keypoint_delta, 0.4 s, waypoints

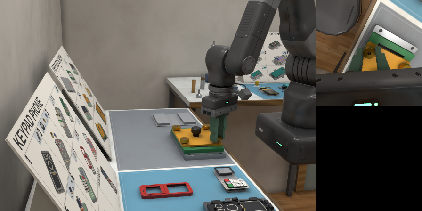R 179 375 1010, 0 100 0, -73 0 -68, 25. Base. Camera 424, 0 27 96, 100 -2 0

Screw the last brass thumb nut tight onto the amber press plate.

R499500500502501463499501539 B500500500
